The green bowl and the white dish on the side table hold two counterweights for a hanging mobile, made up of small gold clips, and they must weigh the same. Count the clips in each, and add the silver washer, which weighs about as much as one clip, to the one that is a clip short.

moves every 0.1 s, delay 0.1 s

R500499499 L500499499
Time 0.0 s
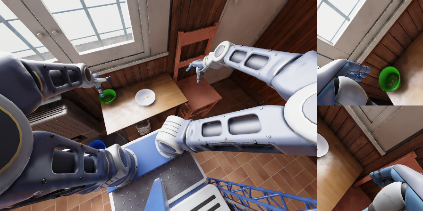C560 R549607362500600500458500591081t513490603i518589604m503590605r489590602e564534263 L425608339500600500542500409081t513510603i518411604m503411605r489410602e457518250

Lm500501500
Li498500500m500516499r500509501
Li496500500m500537488r500536496
Li496500500m501547468r502554473
Li497500500m502536463r502545457
Lm501516473r502521462
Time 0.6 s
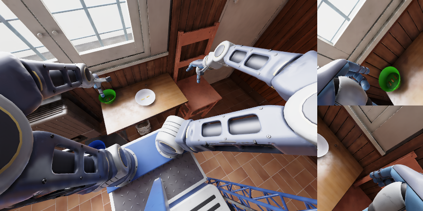C560 R549607362500600500458500591081t513490603i518589604m503590605r489590602e564534263 L425608339500600500542500409065t513510603i514411604m504455585r490457588e457518250

Lm501504488r501504480
Lm500502494
Lt500499500i500501500m500501496r500499495
L503502504500501500500t500492501i499509500m500500497
L508506512500504500500t500488496i500513494
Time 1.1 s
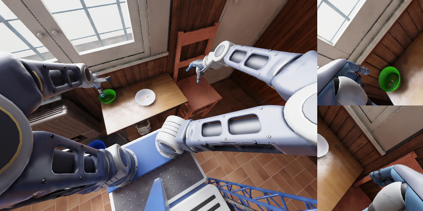C560 R549607362500600500458500591081t513490603i518589604m503590605r489590602e564534263 L425608340500600500542500409059t513510603i513412604m505464563r492466557e457518250

L513511522500506500500t500485490i500515488
L518515529500508500500t500487487i500511488
L522519535500510500500t500489490i500510493
L525521540501511500500t501489494i501509497
L526523542501512500500t500497500i501503499m500500499r500500499
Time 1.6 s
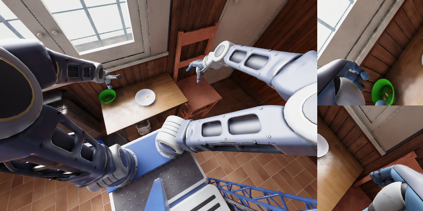C560 R549607362500600500458500591081t513490603i518589604m503590605r489590602e564534263 L434617354500600499529499404028t513489592i513434592m505463563r491466555e451519264

L526525541501512500500t500496499i500503499m500500499r500501500
L525526541500511500500t500495498i501506498r500500499
L525526541500511500500t501487496i502513496m500500497r500500498
L524527540501512500500t500499500i500503500m500500501r500500501
L524528539501512500500i499496502r500500501
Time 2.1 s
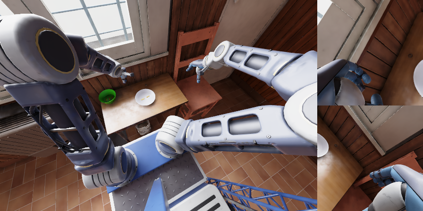C560 R549607362500600500458500591081t513490603i518589604m503590605r489590602e564534263 L447631377500600499507499400011t514478589i515445589m505463560r491466554e448527290

L524530538501511500500m500500502
L523531537501511500500
L522533536500512499500
L521534535500512500500i500499500
L520537533501511500500
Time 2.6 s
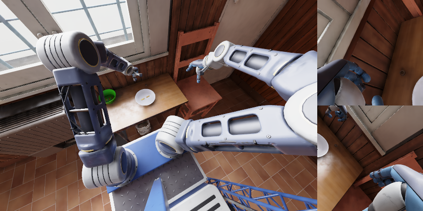C560 R549607362500600500458500591081t513490603i518589604m503590605r489590602e564534263 L459648398500600499486499401019t513483591i514439592m505463562r491466555e444543313

L520539531501511500500
L516540527501510499500
L513537521501508499500
L509531515501506500500
L506525510500504500500
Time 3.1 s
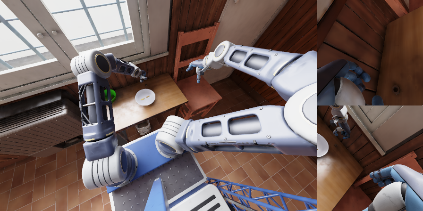C560 R549607362500600500458500591081t513490603i518589604m503590605r489590602e564534263 L469669412500600500468500405020t513483591i514438592m505463562r491466555e439567330

L503516505500502500500
hold
hold
hold
hold
hold
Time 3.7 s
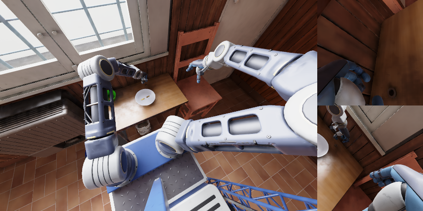C560 R549607362500600500458500591081t513490603i518589604m503590605r489590602e564534263 L470675415500600500466500406020t513483591i514438592m505463562r491466555e439575333

L501498499
hold
L500498499
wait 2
L501507499
L501516499
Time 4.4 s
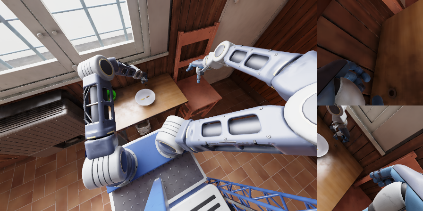C560 R549607362500600500458500591081t513490603i518589604m503590605r489590602e564534263 L470675415500600500466500406020t513483591i514438592m505463562r491466555e439574333

L501522499
L501522499
L501520499
L500516499
L500511499
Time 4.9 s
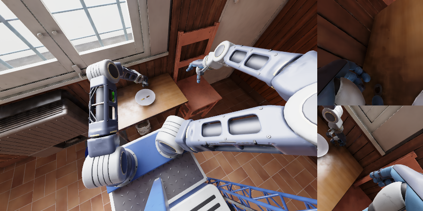C560 R549607362500600500458500591081t513490603i518589604m503590605r489590602e564534263 L470686414500600500466500406020t513483591i514438592m505463562r491466555e442581336

L500507500
L500503500
hold
hold
Lt501495500i500504501
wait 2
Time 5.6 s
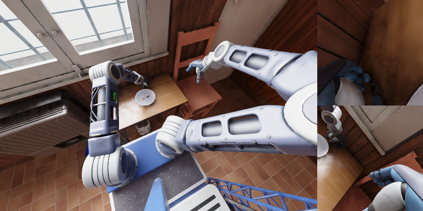C560 R549607362500600500458500591081t513490603i518589604m503590605r489590602e564534263 L470688415500600500466500406018t513482590i514439591m505463562r491466555e443583337

Li501504501
Lt500498500i500504501
Lt500502500i500504501
Lt500504500i500504501
Li501504500
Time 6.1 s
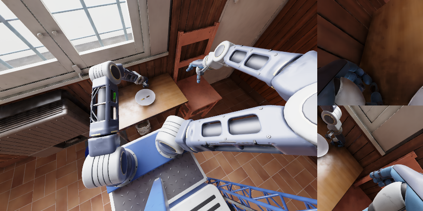C560 R549607362500600500458500591081t513490603i518589604m503590605r489590602e564534263 L470688415500600500466500406011t514478590i515445591m505463562r491466555e443583337

Li501504500
Li500504500
Li500504501
Li500504501
Li500504501
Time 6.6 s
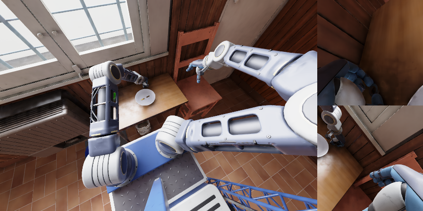C560 R549607362500600500458500591081t513490603i518589604m503590605r489590602e564534263 L470688415500600500466500406011t514481590i515451591m505463562r491466555e443583337

Li501504501
Li501504500
Lt500498500i500501500
Lt500495499i500502498m500500498r500500498
Lm500500497
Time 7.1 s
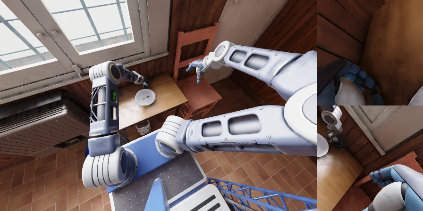C560 R549607362500600500458500591081t513490603i518589604m503590605r489590602e564534263 L470688415500600500466500406010t514482590i516455591m505463562r491466555e443583337

L499499498t500496499i500503499r500500497
L500496499m500500497
L500492499r500500498
L500489499i501506497m500500497r500500498
L500485499
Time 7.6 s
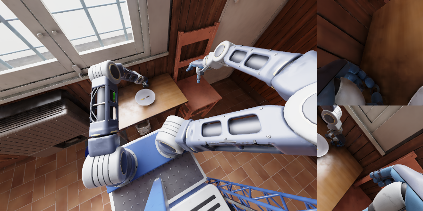C560 R549607362500600500458500591081t513490603i518589604m503590605r489590602e564534263 L470687414500600500466500406008t514478591i515453592m505463558r491466552e442582337

L500481499i501505497m500500497r500500498
L500482499
hold
Lm500499499r500499499
hold
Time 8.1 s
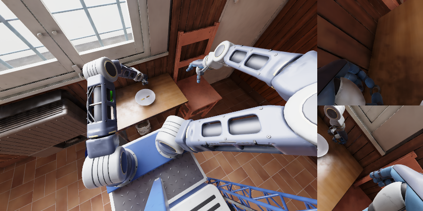C560 R549607362500600500458500591081t513490603i518589604m503590605r489590602e564534263 L470680414500600500466500406008t514479591i515453592m505463555r491466549e441577335

hold
L499490494500501500500
L498482487501502500500
L497479475501502500500
L496482464500503500500
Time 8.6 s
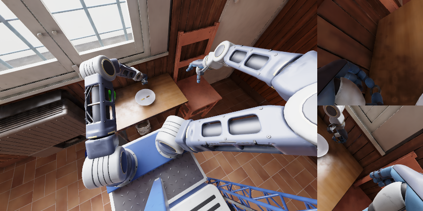C560 R549607362500600500458500591081t513490603i518589604m503590605r489590602e564534263 L470676412500600500464500407008t514479591i515453592m505462554r491465549e440573333

L495488455500504500500
L494495449500504500500
L496502452e517478488
L496508460499502500500e516488494
L497512471499502500500
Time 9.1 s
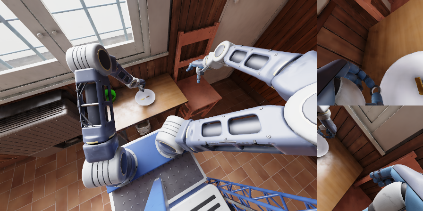C560 R549607362500600500458500591081t513490603i518589604m503590605r489590602e564534263 L467672389500600501459501409008t514479591i515453592m505462554r491465549e446556324

L498512482
L499508491
hold
hold
L500499499
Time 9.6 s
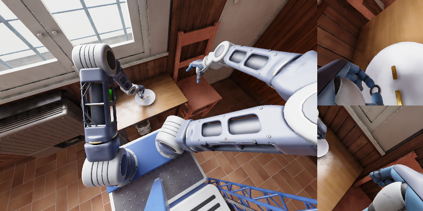C560 R549607362500600500458500591081t513490603i518589604m503590605r489590602e564534263 L466677381500600500458500409008t514479591i515453592m505462554r491465549e450557325

L500500499
L500508500
L500515501
L500518500
L501517500
L501513499
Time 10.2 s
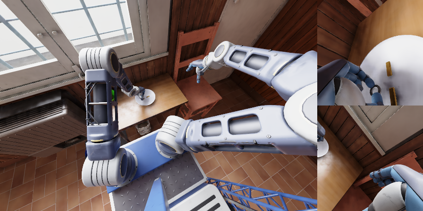C560 R549607362500600500458500591081t513490603i518589604m503590605r489590602e564534263 L466684381500600500458500409008t514479591i515453592m505462554r491465549e450561328

L500508499500501500500
hold
hold
L500500499
hold
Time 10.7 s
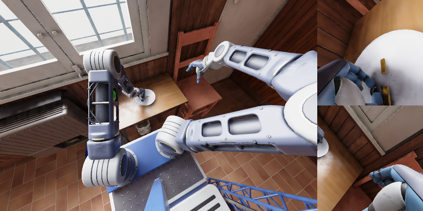C560 R549607362500600500458500591081t513490603i518589604m503590605r489590602e564534263 L466687381500600500457500410008t514479591i515453592m505462554r491465549e451564330

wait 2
Lt499499500i500503499
Lt500500501i500501500
Lt500502500i500498500
Lt500505500i500495499
Lt499507500i498487500m500501502r500500502
Lt499503500i498489500m500501504r500501504
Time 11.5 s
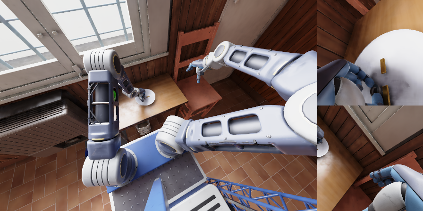C560 R549608362500600500458500591081t513490603i518589604m503590605r489590602e564534263 L466687381500600500457500410011t514481591i515451592m505462554r491465549e451565330

Lt500497500i499493500m500501506r500501505
Lm500500505r500501504
L500496499m500500504r500500503
L500491499i500501500
L500484499
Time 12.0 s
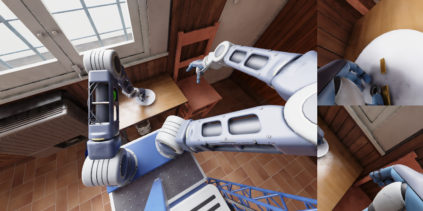C560 R549607362500600500458500591081t513490603i518589604m503590605r489590602e564534263 L466687381500600500457500410016t514481591i514441592m505463561r491466554e451564330

L500475499m500500501
L500467498
L499461497
L497459493
L494460488
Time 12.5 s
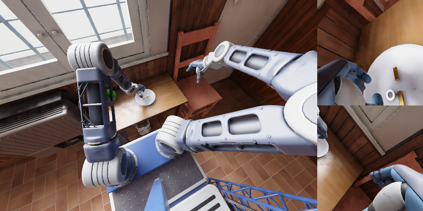C560 R549607362500600500458500591081t513490603i518589604m503590605r489590602e564534263 L466673380500600500457500410015t514480591i514442592m505464562r491466555e447553322

L493466484
L492475483
L494484487
L497493493
hold
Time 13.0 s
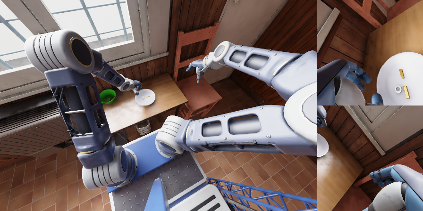C560 R549607362500600500458500591081t513490603i518589604m503590605r489590602e564534263 L463657373500600500457500410015t514480591i514442592m505464562r491466555e441541310

hold
hold
hold
hold
hold
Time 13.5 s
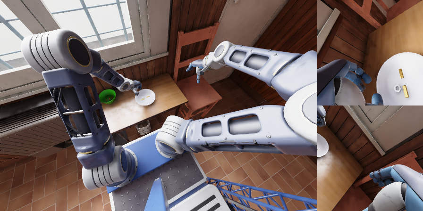C560 R549607362500600500458500591081t513490603i518589604m503590605r489590602e564534263 L463657373500600500457500410015t514480591i514442592m505464562r491466555e441541309

hold
hold
hold
hold
hold
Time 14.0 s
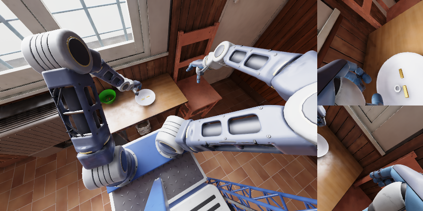C560 R549607362500600500458500591081t513490603i518589604m503590605r489590602e564534263 L463657373500600500457500410015t514480591i514442592m505464562r491466555e441541309

done
